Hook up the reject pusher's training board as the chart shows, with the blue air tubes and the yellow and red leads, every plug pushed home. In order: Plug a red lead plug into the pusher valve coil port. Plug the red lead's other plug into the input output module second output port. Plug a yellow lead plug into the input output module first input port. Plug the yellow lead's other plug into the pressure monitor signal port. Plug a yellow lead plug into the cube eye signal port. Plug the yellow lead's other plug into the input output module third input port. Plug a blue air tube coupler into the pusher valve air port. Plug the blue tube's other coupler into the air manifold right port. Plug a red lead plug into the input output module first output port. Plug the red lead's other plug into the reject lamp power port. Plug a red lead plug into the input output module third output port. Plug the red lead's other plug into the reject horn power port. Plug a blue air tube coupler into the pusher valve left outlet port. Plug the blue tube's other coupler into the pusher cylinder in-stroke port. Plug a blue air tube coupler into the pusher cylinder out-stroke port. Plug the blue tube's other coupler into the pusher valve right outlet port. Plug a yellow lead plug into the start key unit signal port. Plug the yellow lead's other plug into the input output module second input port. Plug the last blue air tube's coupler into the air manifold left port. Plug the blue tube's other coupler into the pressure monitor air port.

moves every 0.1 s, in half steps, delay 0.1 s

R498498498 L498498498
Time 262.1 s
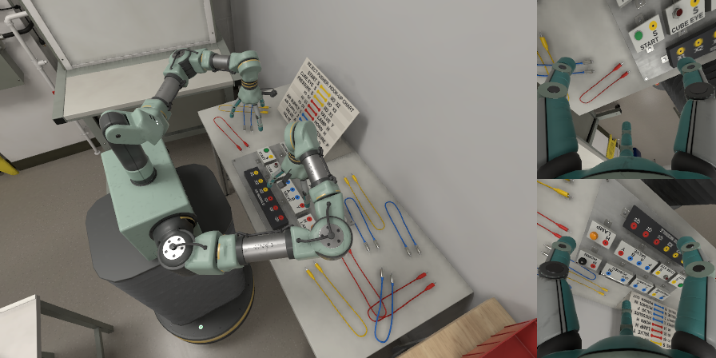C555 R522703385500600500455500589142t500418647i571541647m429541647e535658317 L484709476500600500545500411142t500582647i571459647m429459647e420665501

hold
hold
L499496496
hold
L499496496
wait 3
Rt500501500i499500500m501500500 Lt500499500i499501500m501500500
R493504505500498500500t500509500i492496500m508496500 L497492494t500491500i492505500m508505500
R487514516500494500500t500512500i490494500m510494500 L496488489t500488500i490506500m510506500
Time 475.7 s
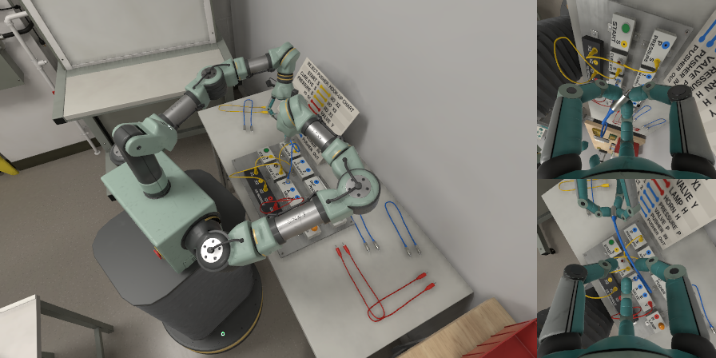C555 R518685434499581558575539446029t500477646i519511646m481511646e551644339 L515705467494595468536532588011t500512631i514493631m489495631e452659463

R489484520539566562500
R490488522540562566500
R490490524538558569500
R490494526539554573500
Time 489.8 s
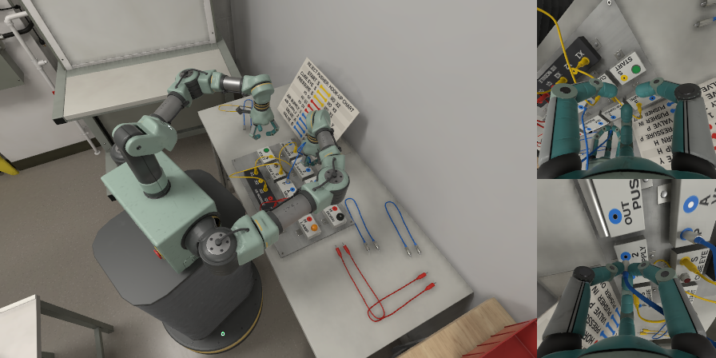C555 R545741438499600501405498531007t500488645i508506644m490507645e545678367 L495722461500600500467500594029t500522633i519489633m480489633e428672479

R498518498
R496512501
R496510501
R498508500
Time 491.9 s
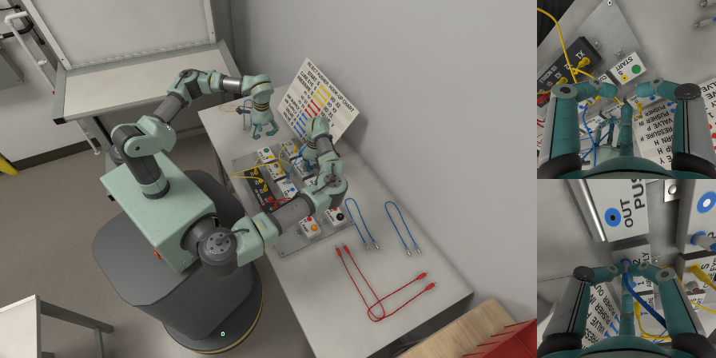C555 R544747438498600503405498531007t500489644i507507644m490508644e545683366 L495721461500600500467500594029t500522633i519489633m480489633e428672479

R497498496t500516490i481487485m521486484
Rt500501498i498496497m505496496
R499498496t500491502i510504503m492503502
R499498496t500490502i512505503m490504502
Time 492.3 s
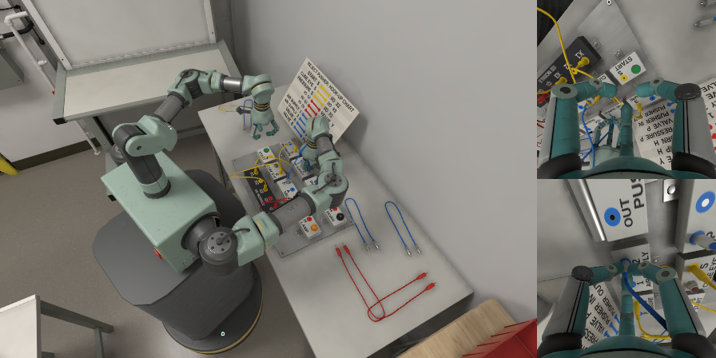C555 R544747438498600502405498531009t500486644i509506644m489507645e545682366 L495722461500600500467500594029t500522633i519489633m480489633e428672479

Rt500490502i513506503m490505502
Rt500496501i506503501m495503501
Ri501501500m499501500
Rt500501500
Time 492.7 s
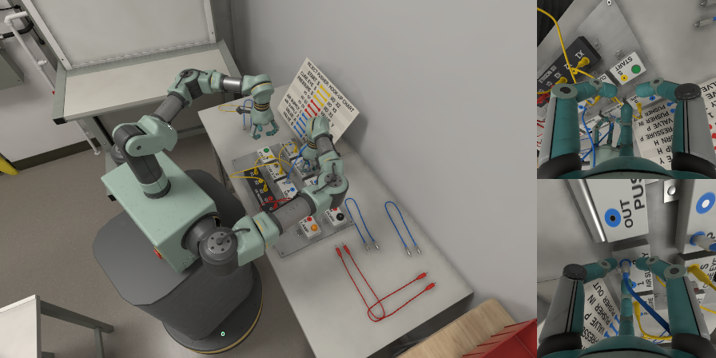C555 R544747438498600502405498531031t500477647i520512647m480512647e546682366 L495722461500600500467500594029t500522633i519489633m480489633e428672479

R498496498
R498492498
R498482498
R498466498
R497444496498500498500
R499422496497500496500
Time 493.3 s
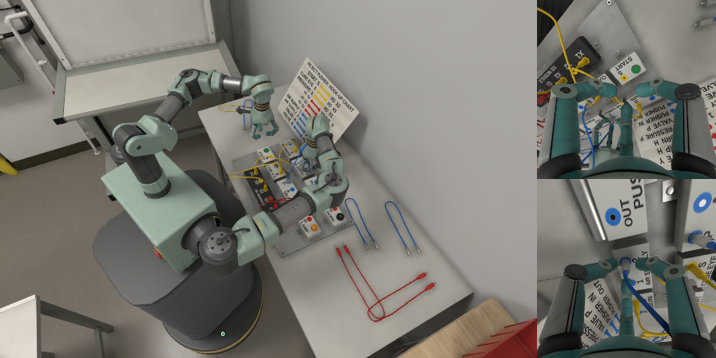C555 R544745438498600502405498531030t500477647i520512647m480512646e546681366 L495722461500600500467500594029t500522633i519489633m480489633e428672479

R498396498497500496500
R498378498
R498372498
R499378496
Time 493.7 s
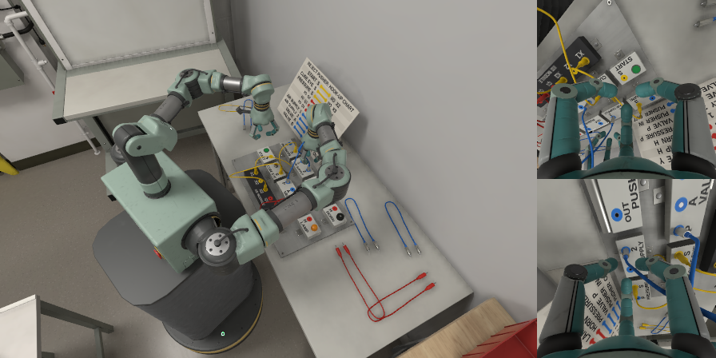C555 R544731438500600501405500531030t500477647i520512647m480512646e545671367 L495722461500600500467500594029t500522633i519489633m480489633e428672479

R497398496
R499420496
R497450496
R500472498
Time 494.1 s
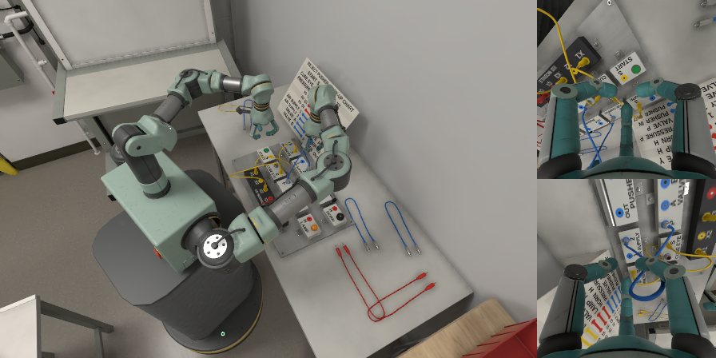C555 R544713438500600501405500531030t500477647i520512647m480512646e543659367 L495722461500600500467500594029t500522633i519489633m480489633e428672479

hold
R500494498
hold
hold
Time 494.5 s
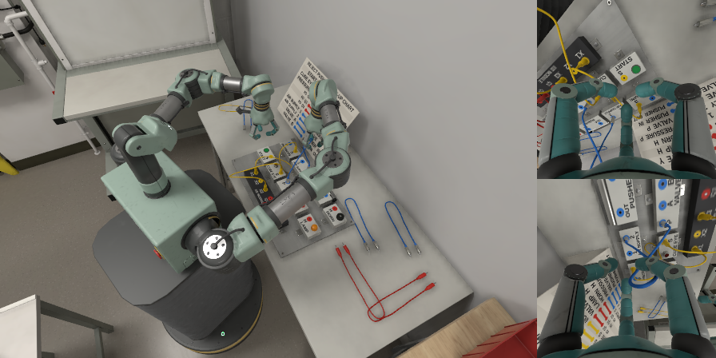C555 R545710438500600501405500531030t500477647i520512647m480512646e543657367 L495722461500600500467500594029t500522633i519489633m480489633e428672479

R497480496
R497460496
R498424498
R498394498 L498496498
R498362498 L498490498
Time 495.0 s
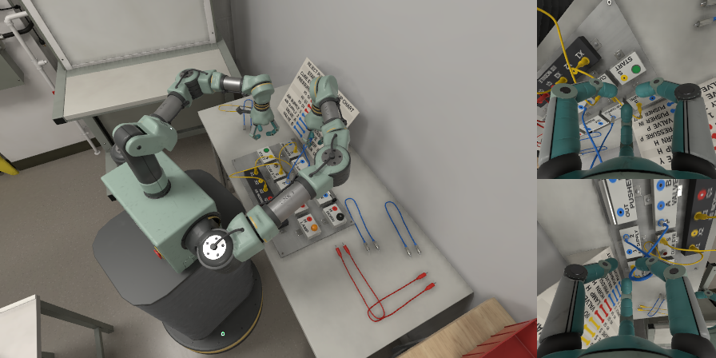C555 R545704438500600501405500531030t500477647i520512647m480512646e541654367 L495722461500600500467500594029t500522633i519489633m480489633e428672479

R492352491 L495480493500502500500
R470390469498500500500 L483458472500508500500
R448446442e518476460 L469440448500516500500
R432510420 L458442430500522500500
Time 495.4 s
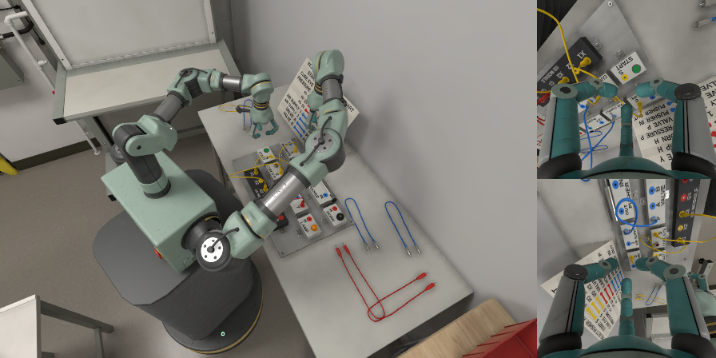C555 R543683437500600501405500532030t500477647i520512647m480512646e535639368 L494719460500600499468500595029t500522633i519489633m480489633e427671479

R426554409 L454464421500526500500
R433576416500500500500 L457490424500524500500
R441578429 L463506435500520500500
R455562449 L472514454500516500500
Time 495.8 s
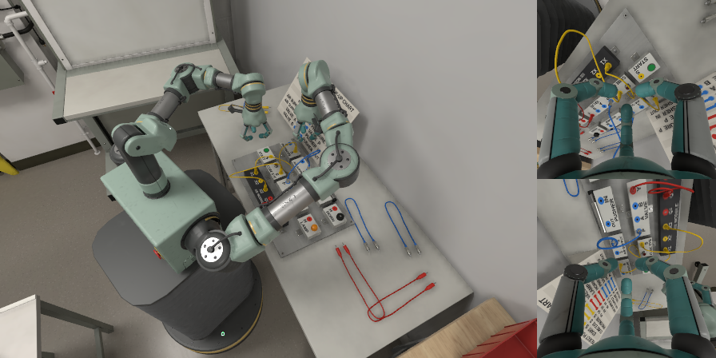C555 R532688424500600500405500531030t500477647i520512647m480512646e544644357 L487712449500600500481500598029t500522633i519489633m480489633e426667479

R466544465 L480518469
R480524479 L487514482498506500500
hold
R497502494
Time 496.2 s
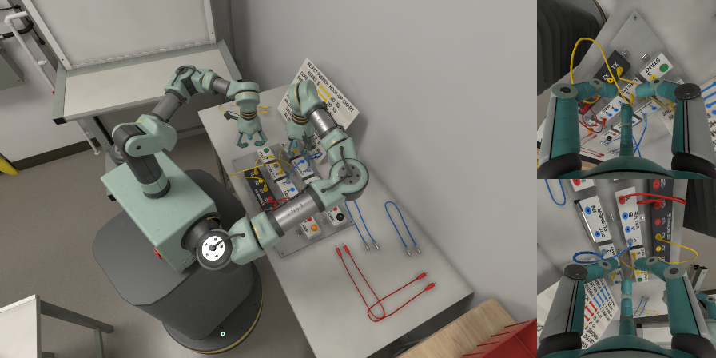C555 R526697417500600500405500531030t500477647i520512647m480512646e549651352 L484715443500600500488500599029t500522633i519489633m480489633e426669480

hold
hold
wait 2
B499495497
R498498498 B496483490
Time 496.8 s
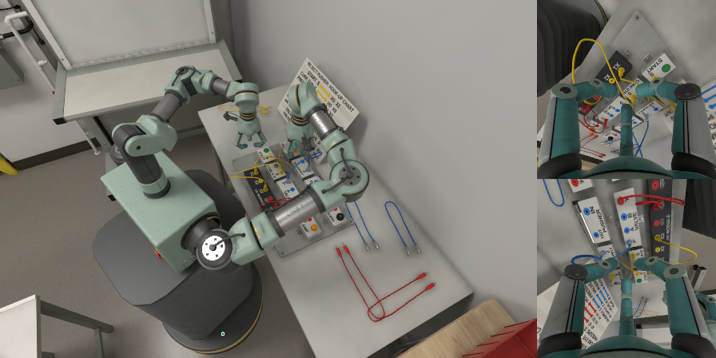C555 R526697417500600500405500531030t500477647i520512647m480512646e549651352 L483716442500600499488501599029t500522633i519489633m480489633e425670480

B491469482
L508496485 B487456474
B484446468
B483441465
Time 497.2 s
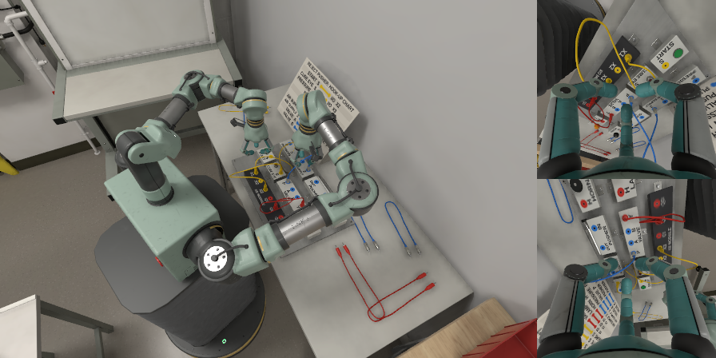C555 R534697403500600499407501536030t500477647i520512647m480512646e555651335 L493716430500600499493501600029t500522633i519489633m480489633e438669469

B483442466
L493500507500500500500 B485448469
L491500510 B488457475
B492470482
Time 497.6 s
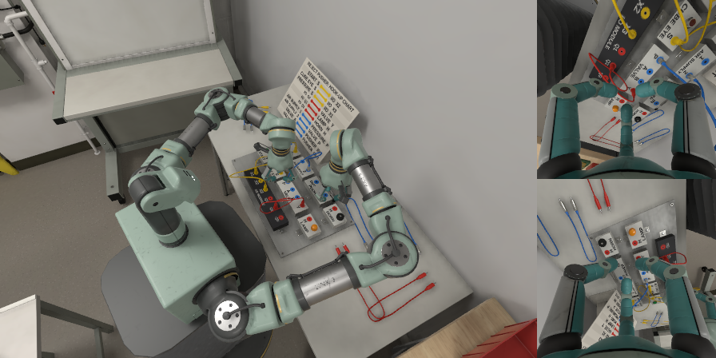C555 R551697368500600500410500545030t500477647i520512647m480512646e564651302 L512716399499600500503500600029t500522633i519489633m480489633e460670446

B496485491
B498490494
B498483490
B497468481
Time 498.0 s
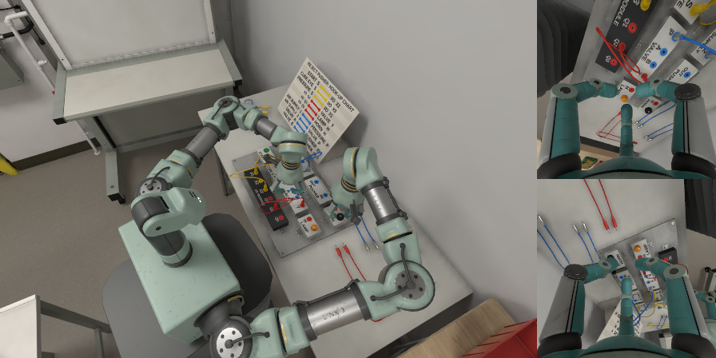C555 R555697357500600500412500548030t500477647i520512647m480512646e567651290 L518716389500600500506500600029t500522633i519489633m480489633e467670437

B495455473
B494444467
B493440465
B494441466
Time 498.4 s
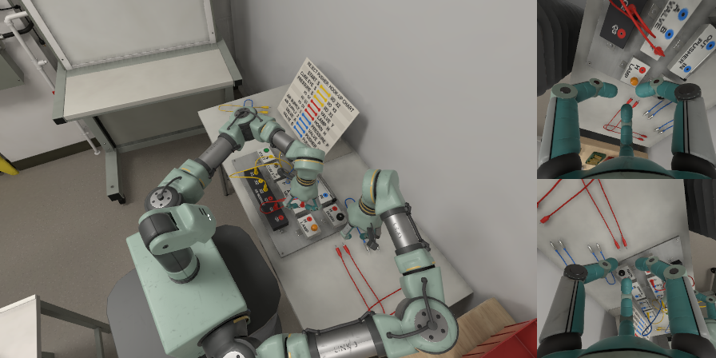C555 R566697334500600499416500554030t500477647i520512647m480512646e573652264 L531716369500600499513501599029t500522633i519489633m480489633e485669419

B494448469
B495459475
B497472483
B499487492
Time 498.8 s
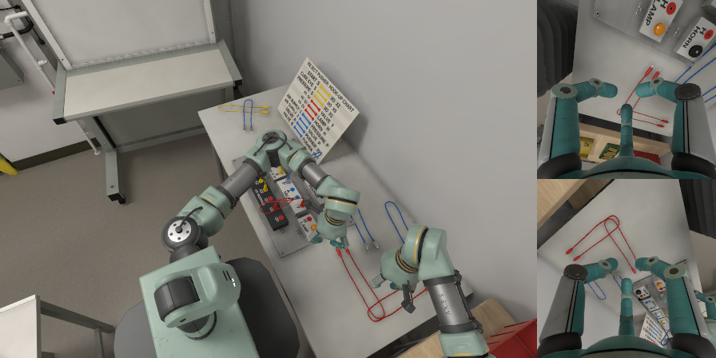C555 R578697302500600500421500561030t500477647i520512647m480512646e578651235 L547716340499600500522500598029t500522633i519489633m480489633e504670396

hold
hold
hold
hold
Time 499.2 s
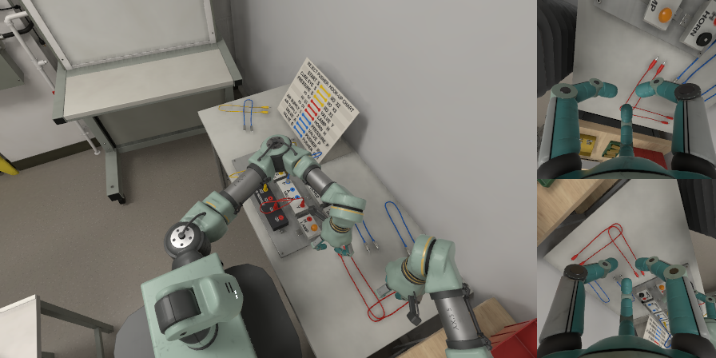C555 R579697299500600499422500562030t500477647i520512647m480512646e579651230 L548716337500600500523501597029t500522633i519489633m480489633e506670392

hold
hold
hold
hold
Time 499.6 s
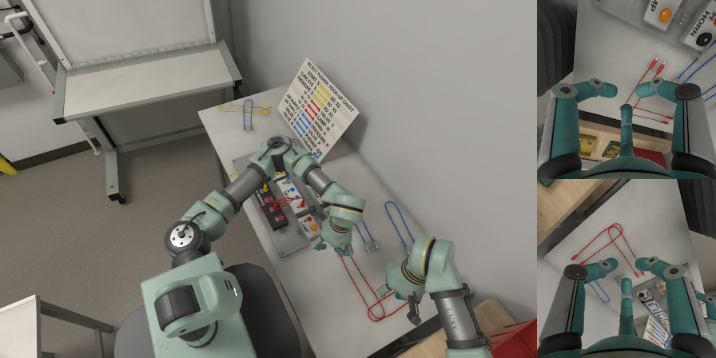C555 R579697298500600500422500562030t500477647i520512647m480512646e579651230 L548716336499600500523500597029t500522633i519489633m480489633e507670392

hold
hold
hold
hold
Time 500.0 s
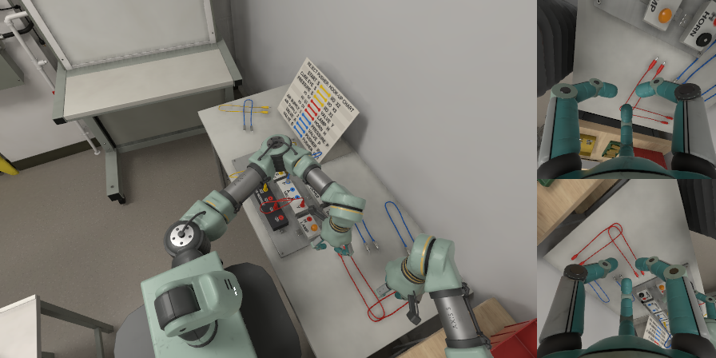C555 R579697299500600500422500562030t500477647i520512647m480512646e579651230 L548716337500600500523500597029t500522633i519489633m480489633e507670392

L507504505
L519512515
L542526533
L559536547
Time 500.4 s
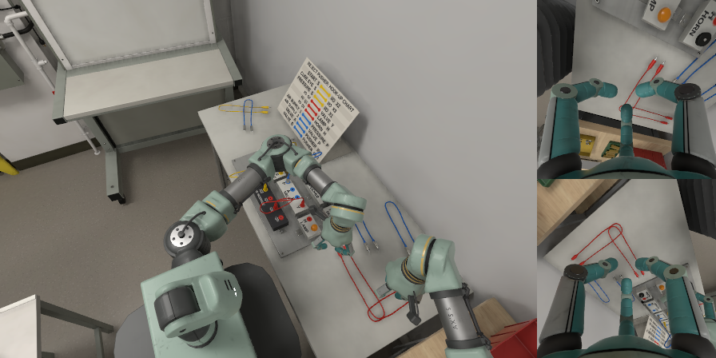C555 R579697299500600500422500562030t500477647i520512647m480512646e579651230 L549717338499600500523500597029t500522633i519489633m480489633e507670392

L573544557
L573546559502500498500
L563540550
L547530537
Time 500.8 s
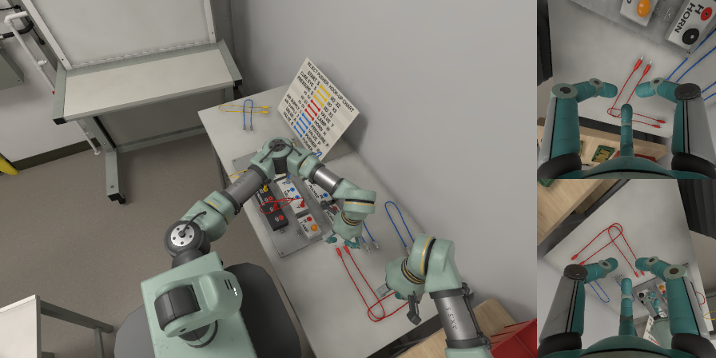C555 R579697299500600500422500562030t500477647i520512647m480512646e579651230 L560723346499600499523501597029t500522633i519489633m480489633e507673392

L528516522
L514508510
hold
hold
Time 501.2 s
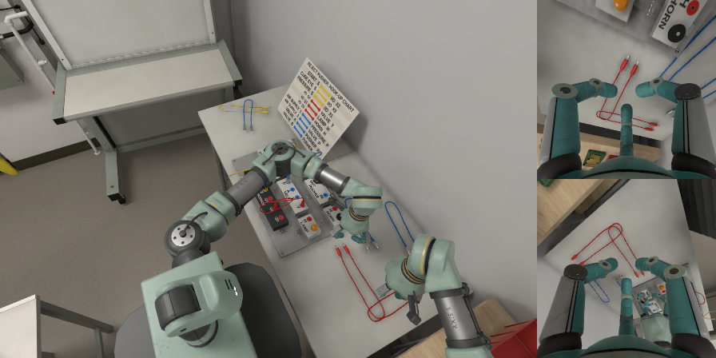C555 R579697299500600500422500562030t500477647i520512647m480512646e579651230 L567728351500600500523500597029t500522633i519489633m480489633e509674391

hold
L498510498
L498526498
L500558498500498500500
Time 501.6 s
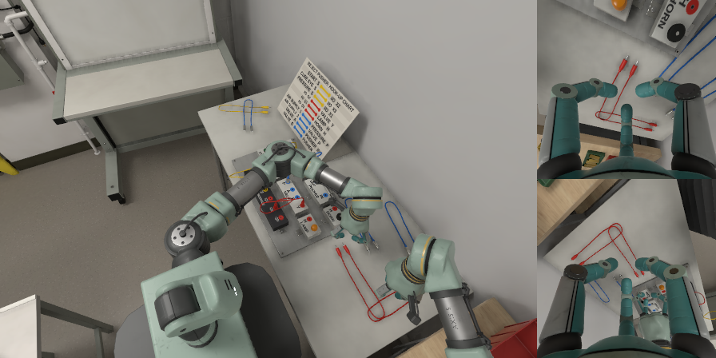C555 R579697299500600500422500562030t500477647i520512647m480512646e579651230 L567729351500600500523500597029t500522633i519489633m480489633e509675391

L500584498
L500606498
L500614498500498500500
L500610498
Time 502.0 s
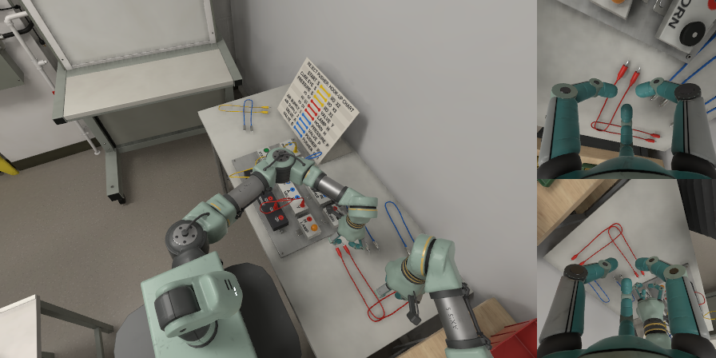C555 R579697299500600500422500562030t500477647i520512647m480512646e579651230 L568743351500600500523500597029t500522633i519489633m480489633e509683390

L497600496
L497582496
L498566498
L498546498
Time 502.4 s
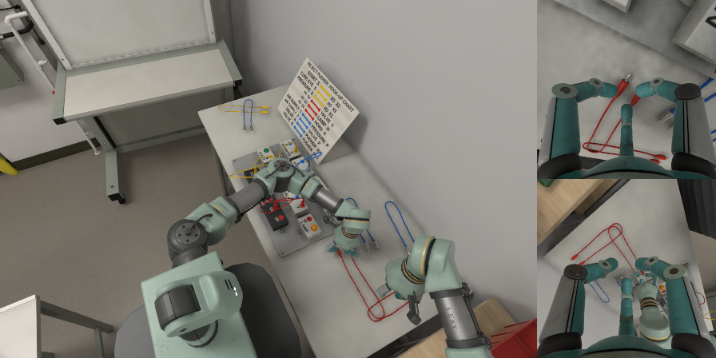C555 R579697299500600500422500562030t500477647i520512647m480512646e579651230 L568760351499600500522500598029t500522633i519489633m480489633e508694389

L498532498
L498518498
hold
Li501500500
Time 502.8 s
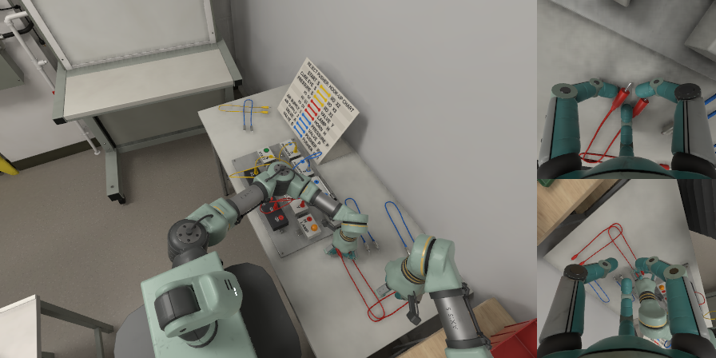C555 R579697299500600500422500562030t500477647i520512647m480512646e579651230 L568765351500600500522500598028t500522632i519489632m480489632e508698388

Lt500497500i497502500m503502500
Lt500496501m504502501
hold
Lt500497501i497502501m504502501
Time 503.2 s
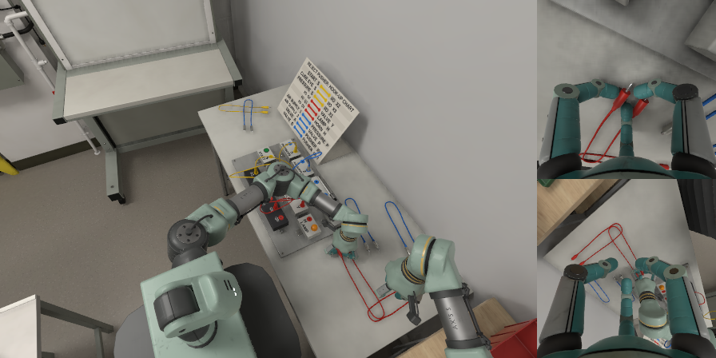C555 R579697299500600500422500562030t500477647i520512647m480512646e579651230 L568765351500600500522500598022t500519632i517490632m483490632e508698388

Lt500497501i497502501m504502501
Lt500497500i496502500
Lt500496500i501500500m499500500
Lt500500499i498501498m502501498
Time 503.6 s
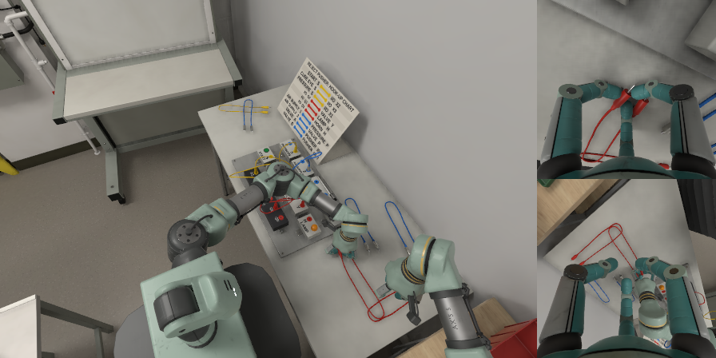C555 R579697299500600500422500562030t500477647i520512647m480512646e579651230 L568765351500600500522500598016t500516632i514492632m486492633e508698388

Lt500497498i493504496m506503496
Lt500495497i490506494m510506494
Lt500495497i490506494
Lm507502496
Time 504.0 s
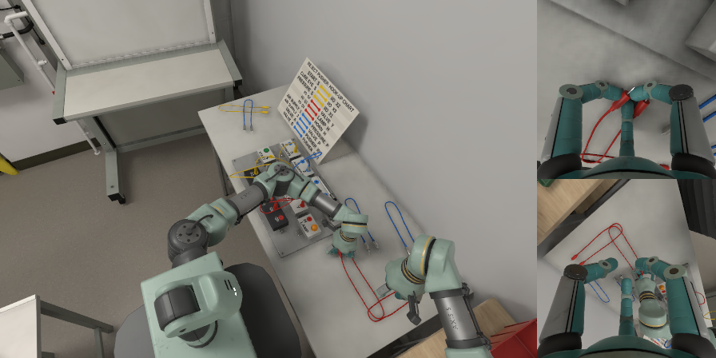C555 R579697299500600500422500562030t500477647i520512647m480512646e579651230 L568765351500600500522500598011t500514631i513492631m489496630e508698388

Lm506500497
hold
Lm506499497
hold
